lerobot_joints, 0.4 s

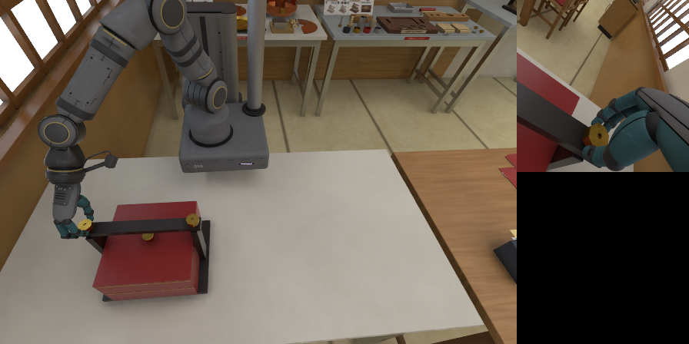R joints 38 14 -7 113 45 28 -66, 422 -271 215, -1 0 -100, 97 -25 -1, 22, tips 12 21 104, 20 55 106, 6 56 105. Torso joints 594. Base. Camera 738 70 754, -63 9 -77, 10 99 4
{"j1.pos": 38.2, "j2.pos": 13.8, "j3.pos": -7.4, "j4.pos": 112.8, "j5.pos": 44.6, "j6.pos": 28.2, "j7.pos": -65.8, "grip.pos": 27, "thumb_x.pos": 11.8, "thumb_y.pos": 21.4, "thumb_z.pos": 104.3, "index_x.pos": 20.2, "index_y.pos": 55.5, "index_z.pos": 105.6, "middle_x.pos": 5.6, "middle_y.pos": 56.0, "middle_z.pos": 105.0, "t1.pos": 594.3, "forward.pos": 0.0, "left.pos": 0.0, "turn_left.pos": 0.0}

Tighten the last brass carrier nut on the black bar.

{"j1.pos": -3.9, "j2.pos": 13.5, "j3.pos": -41.9, "j4.pos": 117.4, "j5.pos": -0.1, "j6.pos": 16.7, "j7.pos": 15.7, "grip.pos": 9, "thumb_x.pos": 16.1, "thumb_y.pos": 37.8, "thumb_z.pos": 99.3, "index_x.pos": 18.4, "index_y.pos": 45.2, "index_z.pos": 102.6, "middle_x.pos": 5.0, "middle_y.pos": 48.7, "middle_z.pos": 102.4, "t1.pos": 594.0, "forward.pos": 0.1, "left.pos": -0.1, "turn_left.pos": 0.0}
